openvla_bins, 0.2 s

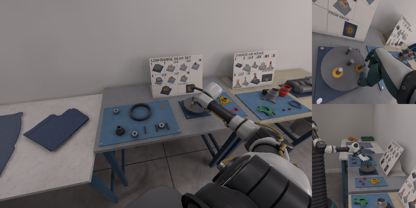R 318 -5 849, -1 69 73, 44 -65 62, 24, tips 16 19 106, 17 74 108, 6 43 73, -10 40 64, -22 39 58. Base. Head -33 43. Camera 640, 0 -72 -69

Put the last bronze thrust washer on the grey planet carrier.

106 115 118 127 128 128 66 128 128 128 128 128 128 128 128 129 128 128 129 128 128 128 128 128 128 128 128
